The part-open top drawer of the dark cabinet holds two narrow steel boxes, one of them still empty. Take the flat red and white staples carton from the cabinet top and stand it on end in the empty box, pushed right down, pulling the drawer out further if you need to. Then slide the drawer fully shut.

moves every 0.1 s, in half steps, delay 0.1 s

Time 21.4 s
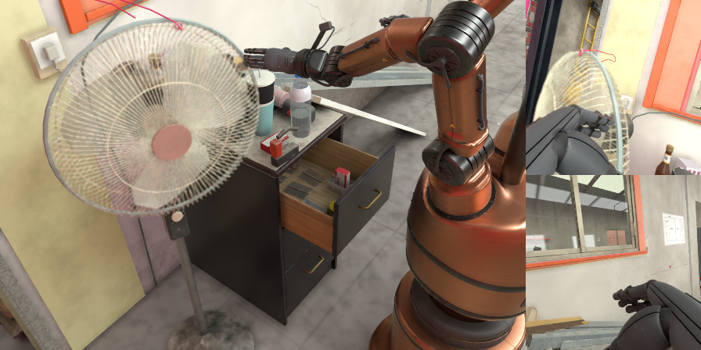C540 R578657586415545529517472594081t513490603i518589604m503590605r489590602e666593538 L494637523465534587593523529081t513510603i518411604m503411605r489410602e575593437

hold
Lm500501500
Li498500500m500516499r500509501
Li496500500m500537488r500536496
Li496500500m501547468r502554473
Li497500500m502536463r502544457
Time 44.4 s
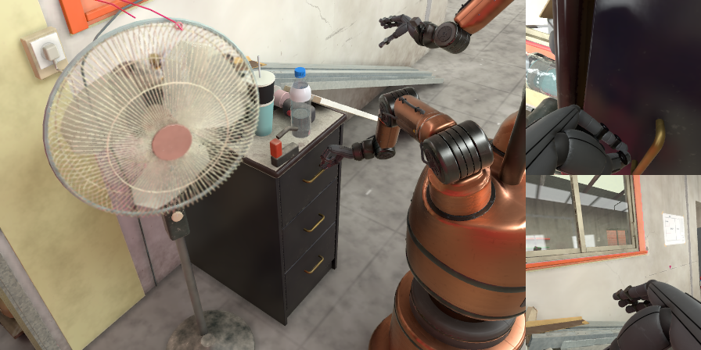C540 R578657586415545529517472594081t513490603i518589604m503590605r489590602e666593538 L537772579435575484574557466000t512468604i515457605m506464557r492465551e583689536

L563458447t501540498i499456497r500501504
L555462456t501528496i500472495
L539472469
L522484480e501482501
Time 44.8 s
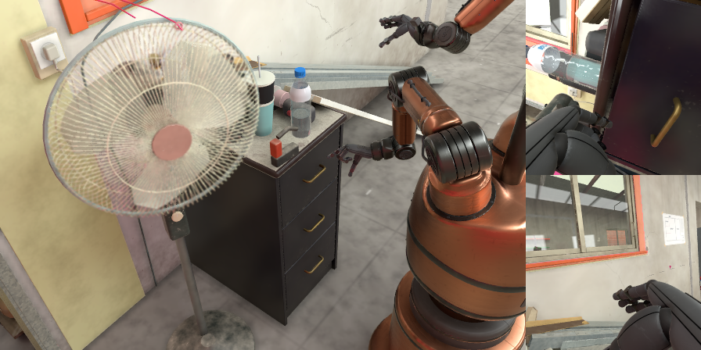C540 R578657586415545529517472594081t513490603i518589604m503590605r489590602e666593538 L549764568435575484574557466059t513509604i513411604m506464562r492467555e588675539

Lt500501500
L501498499
Li500501500
Lt500499500
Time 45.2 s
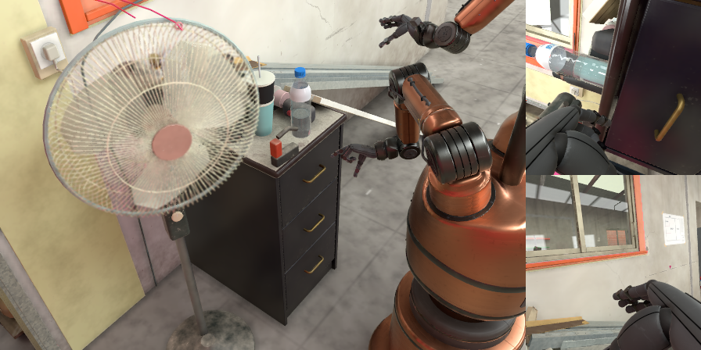C540 R578657586415545529517472594081t513490603i518589604m503590605r489590602e666593538 L551763567435575484575557466062t513511603i513410603m506464562r492467555e588672539

Li499501500
hold
hold
hold
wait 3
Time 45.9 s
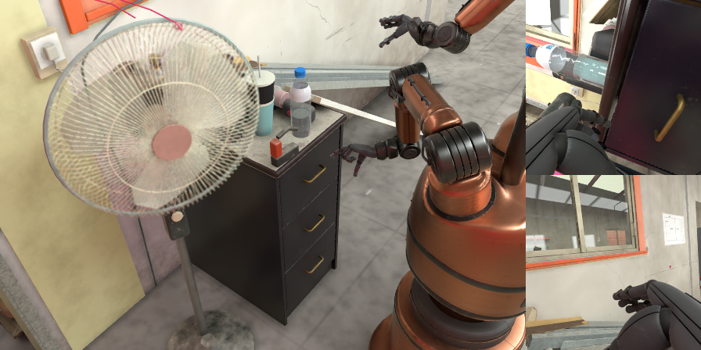C540 R578657586415545529517472594081t513490603i518589604m503590605r489590602e666593538 L551763567435575484575557466061t513511603i512411603m506464562r492467555e588672539

hold
hold
hold
hold
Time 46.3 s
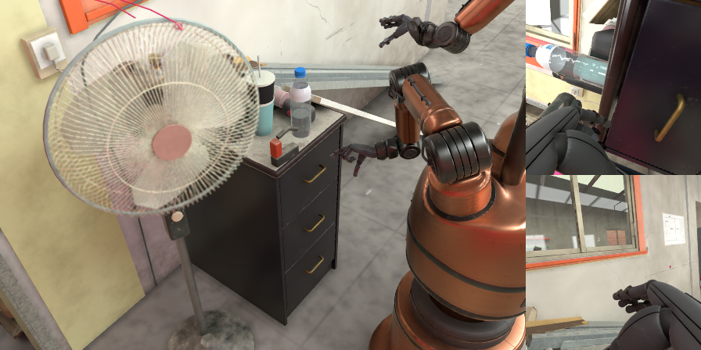C540 R578657586415545529517472594081t513490603i518589604m503590605r489590602e666593538 L551763567435575484575557466061t513511603i512411603m506464562r492467555e588672539

hold
hold
hold
hold
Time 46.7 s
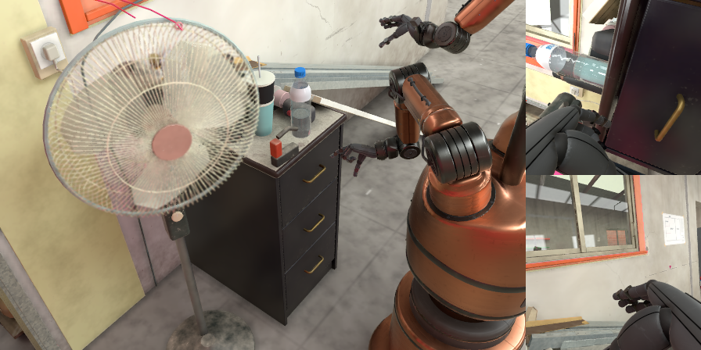C540 R578657586415545529517472594081t513490603i518589604m503590605r489590602e666593538 L551763567435575484575557466061t513511603i512411603m506464562r492467555e588672539

hold
hold
hold
hold
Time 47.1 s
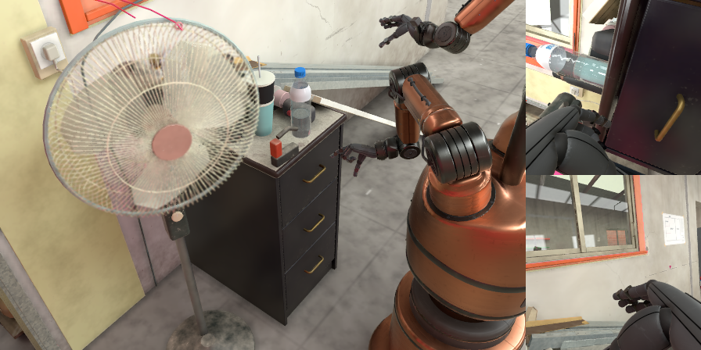C540 R578657586415545529517472594081t513490603i518589604m503590605r489590602e666593538 L551763567435575484575557466061t513511603i512411603m506464562r492467555e588672539

done
